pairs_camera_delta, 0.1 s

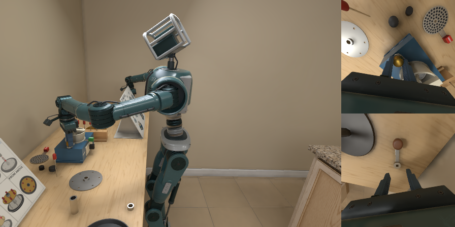R -367 -123 1870, 6 90 44, -65 -30 70, 44. L -501 144 964, -7 94 34, -64 -30 70, 25. Base. Camera 606, 8 -94 -33

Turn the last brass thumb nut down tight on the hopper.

R: position x=-1 y=+0 z=+0 | L: position x=-3 y=+0 z=+0 rotation rx=-2.2 ry=+26.6 rz=+10.0 grip=-25 | base forward=+0 left=+0 turn_left=+0.0
